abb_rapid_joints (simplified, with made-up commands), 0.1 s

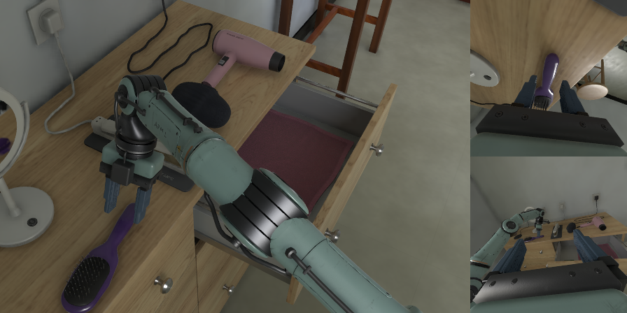R joints -10 -34 -7 146 85 46 60, 228 -62 324, 55 83 -7, 83 -55 -9, 94. L joints 29 49 19 36 -51 91 128, 412 523 49, -26 28 -92, -57 -82 -8, 47. Torso joints 274. Camera -156 499 779, 65 -20 -73, -27 -96 3
T_ROB_R: MoveAbsJ [-10.4,-33.8,-7.4,146.5,85.2,46.4,59.7], v10, fine, tool0;
T_ROB_R: g_MoveTo 94.0;
T_ROB_L: MoveAbsJ [28.9,48.9,19.1,36.5,-50.9,91.2,128.3], v10, fine, tool0;
T_ROB_L: g_MoveTo 46.8;
Set_torso [274.4];

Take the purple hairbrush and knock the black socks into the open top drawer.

T_ROB_L: MoveAbsJ [29.8,50.5,18.6,37.6,-50.6,88.6,129.5], v150, fine, tool0;
